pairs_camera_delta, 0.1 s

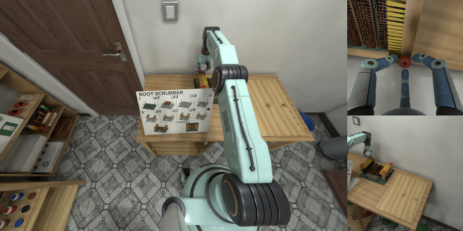R 197 -332 849, 0 39 92, -94 -32 13, 37, tips 0 -27 147, 23 13 147, -23 13 146. Base. Head 0 62. Camera 741, 0 -47 -88

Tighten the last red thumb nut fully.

position x=+0 y=+0 z=+0 rotation rx=+0.0 ry=-11.4 rz=-26.8 grip=-1 thumb thumb_x=+0 thumb_y=+1 thumb_z=+0 index index_x=+0 index_y=+0 index_z=+0 middle middle_x=+1 middle_y=+0 middle_z=+0
